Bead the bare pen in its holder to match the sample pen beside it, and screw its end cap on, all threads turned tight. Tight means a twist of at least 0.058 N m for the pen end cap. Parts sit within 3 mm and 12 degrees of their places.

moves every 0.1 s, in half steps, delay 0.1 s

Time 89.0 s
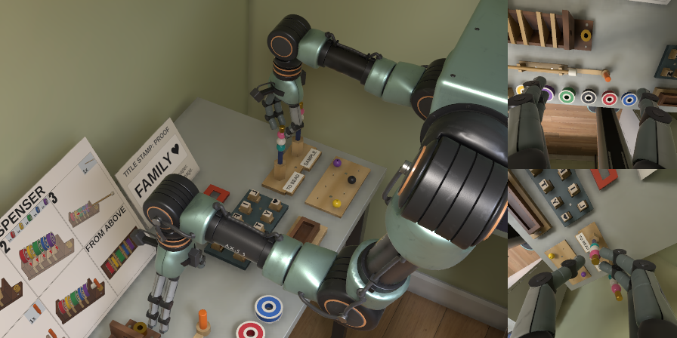C545 R519788574498600499429499570020t500481646i512518646m488518647e591731536 L470788464500600500545500589126t500575645i512426647m488426647e540733426

R504498502502392517500
R504498502502392520500
R504498502504392523500
R503498503509390527500
R504500502511392530500
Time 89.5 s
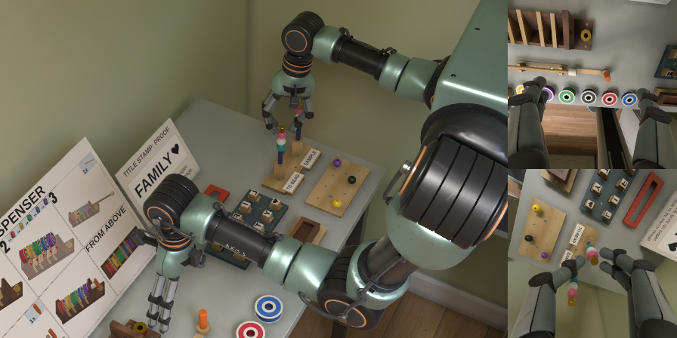C545 R519788575482598492407480468020t500481646i512518646m488518647e599731540 L470788464500600500545500589126t500575645i512426647m488426647e540733426

R504498502514394530500
R504500502520396531500
R501500501524396532500
R503500500527398530500
R501498501532398530500t500503500i500497500m500497500
